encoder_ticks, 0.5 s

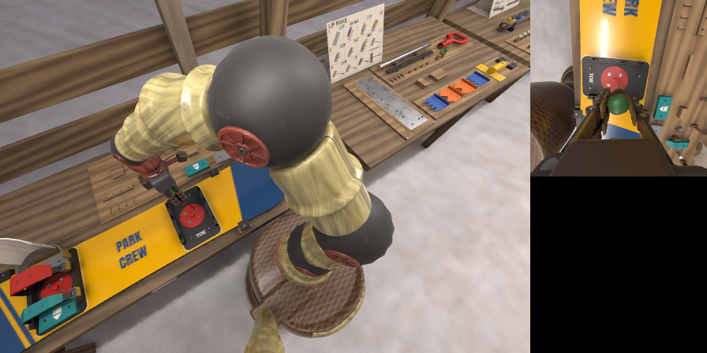R joints -29 -3 31 105 0 48 -64, 435 224 200, 0 0 -100, 100 6 0, 32. Torso joints 220. Base. Camera 27 155 865, 38 -28 -88, -59 -81 0
1719,2008,2397,3243,2045,2591,1319,32,220,0,0,2048

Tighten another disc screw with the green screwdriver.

1717,1993,2389,3248,2043,2602,1288,23,220,0,0,2048
